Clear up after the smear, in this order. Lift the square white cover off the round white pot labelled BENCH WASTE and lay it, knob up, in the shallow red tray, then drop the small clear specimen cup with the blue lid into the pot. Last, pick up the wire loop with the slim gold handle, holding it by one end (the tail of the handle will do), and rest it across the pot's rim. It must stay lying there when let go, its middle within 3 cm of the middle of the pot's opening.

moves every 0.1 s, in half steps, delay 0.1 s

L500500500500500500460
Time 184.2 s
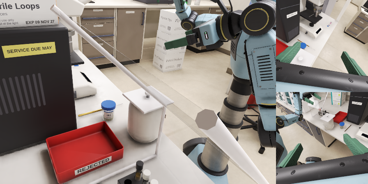C530 R546526514492545411400500510110e592558586 L538539400433544560562489577110e606581353

L494510501499496502460
L485526502497488501460
L474544505496478500500
L465558504494470501500
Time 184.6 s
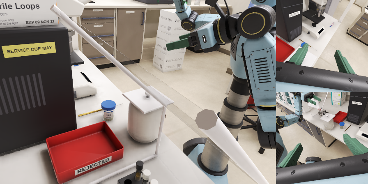C530 R546526514492545411400500510110e592558586 L535543400429545555557491581064e606583354

L464560501494466501500
L467556500497464498500
L472552499496464495500
L475548499494464494500
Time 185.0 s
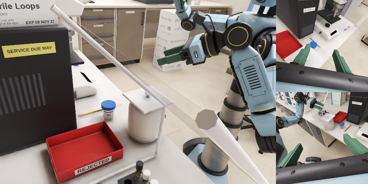C530 R546526514492545411400500510110e592558586 L528556401418547534534493594060e610589356

L477540495495464492500
L481536493499464490500
L485532493500464488500
L488528493500466488500
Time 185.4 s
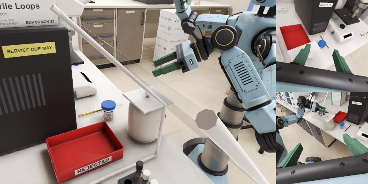C530 R546526514492545411400500510110e592558586 L523564400416553510507493600060e609586355

L490524494500466488500
L491522492501466487500
L495518490502466485500
L496516491502466485500e457448501
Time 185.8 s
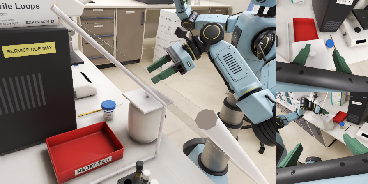C530 R546526514492545411400500510110e592558586 L520570398422561489481493598060e602577352

L499514490502466485500e455454508
L501512491503468483500e456474515
L503510492504468482500e453486523
L503508492504468482500e457492523
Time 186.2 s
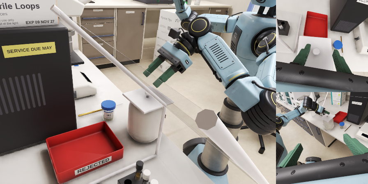C530 R546526514492545411400500510110e592558586 L520572396435570472455495589060e593568354

L504506493503470483500e464474516
L504504493505472484500e477446502
L505502492504476486500e484440499
L504500493504482490500e492454497
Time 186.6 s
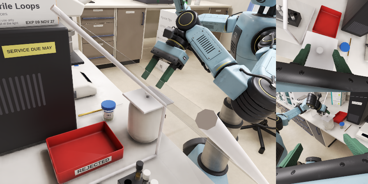C530 R546526514492545411400500510110e592558586 L521574394452579461436498577060e585561357

L503502495503488495500e494474501
hold
L500500500
hold
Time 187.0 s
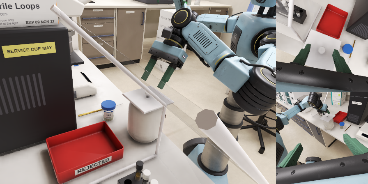C530 R546526514492545411400500510110e592558586 L522574393458581459430500572060e584555357

hold
L505506508
L513514517e500498500
L507526511e504498498
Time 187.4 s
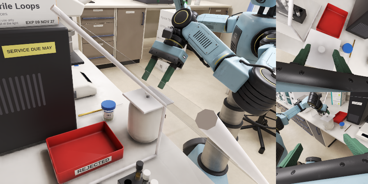C530 R546526514492545411400500510110e592558586 L522575394457581459430499572060e583555357

L490540494
L480542483
L481534481
L489518488
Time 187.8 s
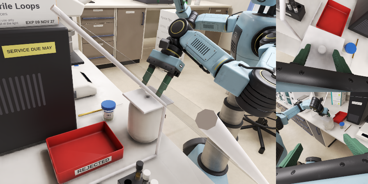C530 R546526514492545411400500510110e592558586 L520583393458581459430500572060e585556356

L496506495
L498500499
hold
L500500500500500500460
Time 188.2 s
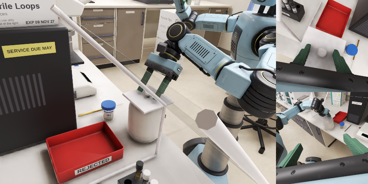C530 R546526514492545411400500510110e592557586 L519584392458581459431500572060e586556356

L500500500500500500460
L500500500498500499460
L500500500500500500460
hold
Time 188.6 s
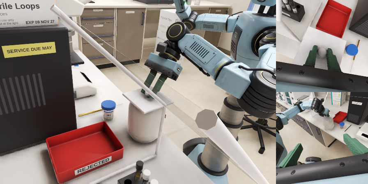C530 R546526514492545411400500510110e592557586 L519584392458581459431500572023e586556356

hold
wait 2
L494482499
L484464492500502500500
L458470474
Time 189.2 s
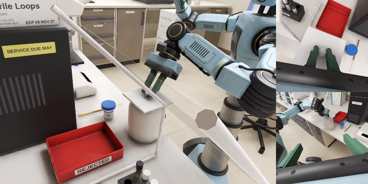C530 R546526514492545411400500510110e592557586 L519583391457581459431500572022e585556356

L432484458500502500500
L416496450500504500500
L411500447499504502500
L414502449499504502500
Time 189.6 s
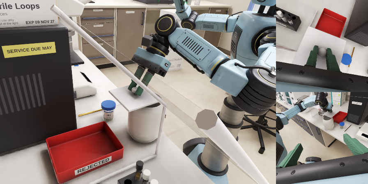C530 R546526514492545411400500510110e592557586 L506578384457581461432500573022e582555358

L424502452499504502500
L441502463
L459500475499502502500
L479498489
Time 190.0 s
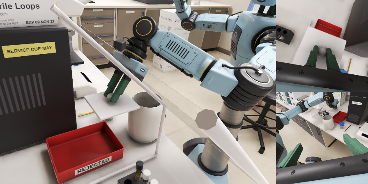C530 R546526514492545411400500510110e592557586 L489579374456581462434500575022e577556363

L493498496
hold
hold
L490514494
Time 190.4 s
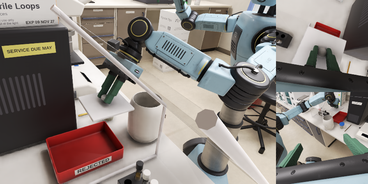C530 R546526514492545411400500510110e592557586 L487579372456581462434500575022e576556364

L479532489
L466550483
L457562478
L455572474
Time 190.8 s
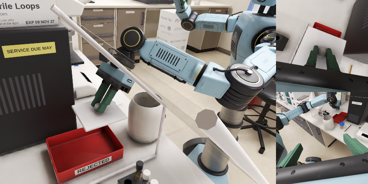C530 R546526514492545411400500510110e592557586 L481587369456581462434500575022e574558366

L458580476
L468586483
L480590490
L492586495497502501500
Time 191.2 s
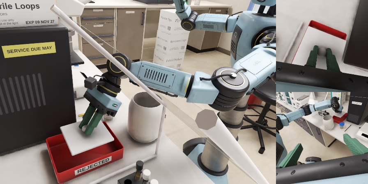C530 R546526514492545411400500510110e592557586 L473605364456581462434500575022e570564371

L498574499
L500554500
L502536501
L502518501
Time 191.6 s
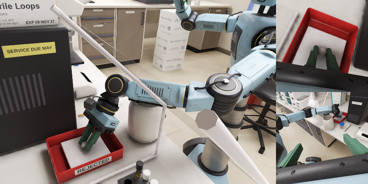C530 R546526514492545411400500510110e592557586 L472619364456581461434500575022e570569374

hold
hold
L500502500500500500518
hold
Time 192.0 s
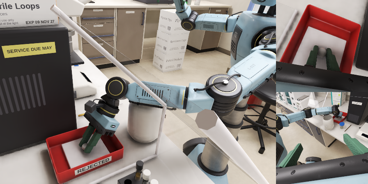C530 R546526514492545411400500510110e592557586 L472620364455581461434500575025e570570374

hold
hold
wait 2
L502480508500500500540
L506458518
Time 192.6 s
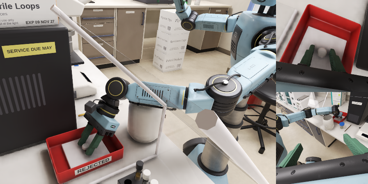C530 R546526514492545411400500510110e592557586 L472620364456581461434500575040e570570374

L510436532
L513424548499500502500e498472487
L516428564498500503500
L519436575495500504500
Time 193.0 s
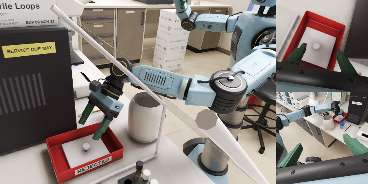C530 R546526514492545411400500510110e592558586 L474606373454580461435500576080e570566372

L519450587494500506500
L521464595493500507500
L528476600493500507500
L534484597493500507500
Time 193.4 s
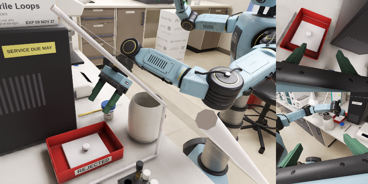C530 R546526514492545411400500510110e592558586 L479596392450576457435500576080e568564374

L538494590493502507500
L539502581496502507500e486494519
L535504562497500505500e487482513
L525502539498500503500e489482510
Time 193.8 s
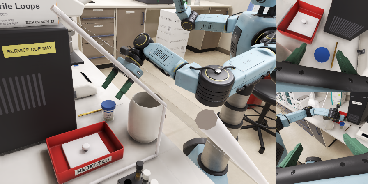C530 R546526514492545411400500510110e592558586 L488595411446571454435500576080e565565379

L512504519e494490506
hold
L500500500
hold
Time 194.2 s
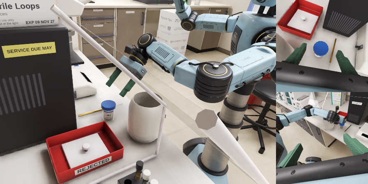C530 R546526514492545411400500510110e592558586 L490595415445570454435500576080e564563380

L500502500
L493516496
L489530491
L486540489
L482544487
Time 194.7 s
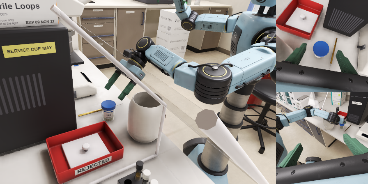C530 R546526514492545411400500510110e592558586 L488600414445570454435500576080e564564380

L482546487
L482544487
L486540489
L489530491
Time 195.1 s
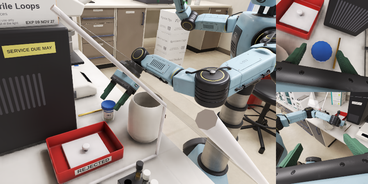C530 R546526514492545411400500510110e592558586 L484610411446570454435500576080e564568381

L493516496
hold
hold
hold
L501500498498500499460
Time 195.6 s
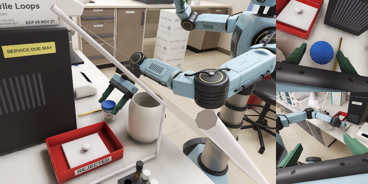C530 R546526514492545411400500510110e592558586 L483613410445570454435500576080e564569381

L500500500498500499460
L500500500500500500460
L500500500500500500460
L500500500500500500490
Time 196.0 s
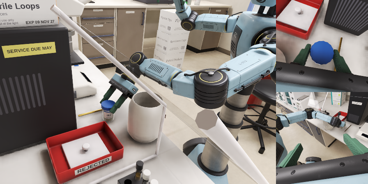C530 R546526514492545411400500510110e592558586 L483613410446570454435500576056e564569382

L500500500500500500490
L500500500500500500490
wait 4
L502480501
L503458499
L505434496
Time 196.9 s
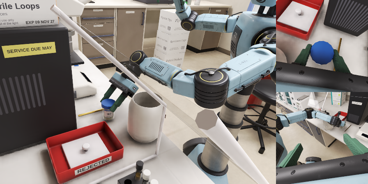C530 R546526514492545411400500510110e592558586 L484610410445570454435500576055e564569381

L510418492
L517410492
L521406489
L525406487
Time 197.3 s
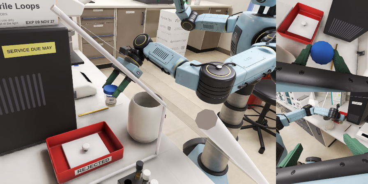C530 R546526514492545411400500510110e592558586 L487592408445570454436500577055e565562378

L530410481500500500500
L544422475500504500500e524462461
L557436469500508500500
L571456462500512500500
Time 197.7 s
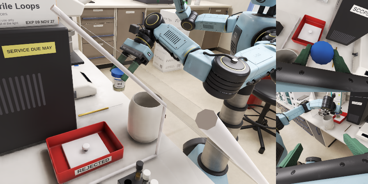C530 R546526514492545411400500510110e592558586 L495573404444570455438500578055e568554372

L578474459500514500500
L578492459501514498500
L571504462501514498500
L556506471501510498500
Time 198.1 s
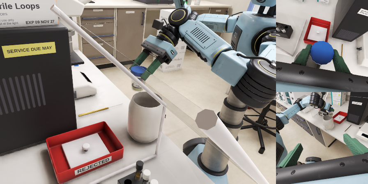C530 R546526514492545411400500510110e592558586 L512569395439570461446500584055e582551358

L538504481500506500500
L517504492500504500500
hold
hold
